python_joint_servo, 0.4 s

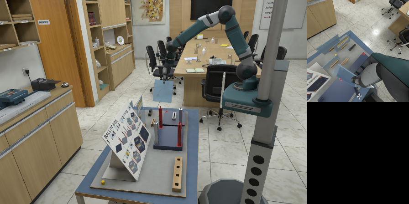R joints -13 19 107 45 77, 541 148 362, -13 57 -81, 44 -70 -56, 0, tips 15 37 125, 17 52 126, 6 44 70. Torso joints 817. Base. Camera -136 1274 807, 52 -75 -41, -83 -55 -4
arm.servo_j([-0.226, 0.331, 1.864, 0.777, 1.349])
arm.gripper.move(0.000)
arm.move_thumb(0.015, 0.037, 0.125)
arm.move_index(0.017, 0.052, 0.126)
arm.move_middle(0.006, 0.044, 0.070)
torso.move(0.817)
base.move(0.000, 0.000, 0.000)

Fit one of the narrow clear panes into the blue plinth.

arm.servo_j([-0.222, 0.353, 1.856, 0.921, 1.512])
arm.move_thumb(0.016, 0.040, 0.123)
arm.move_index(0.017, 0.048, 0.125)
